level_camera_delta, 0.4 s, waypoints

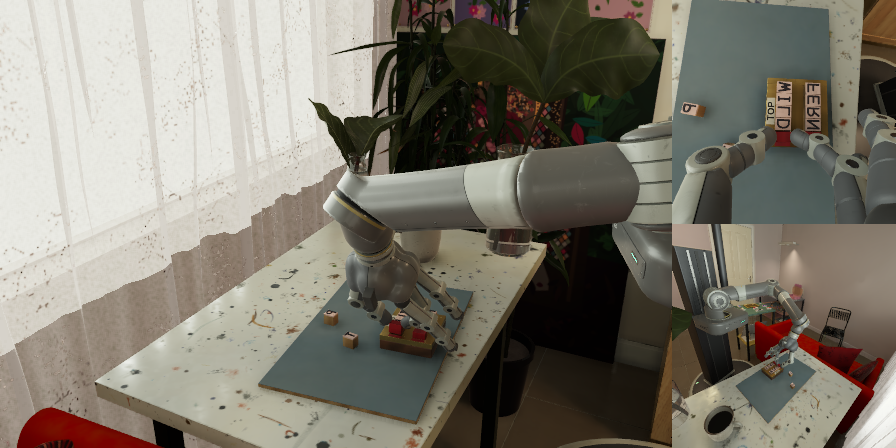R 88 547 940, 22 88 43, 92 -3 -40, 16, tips 0 -21 175, 30 95 176, 0 18 178, -30 98 175. Camera 615, -1 37 93, 100 2 0

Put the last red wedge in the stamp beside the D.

R501504500500500500485t500504499i500500500m500492497r500500500
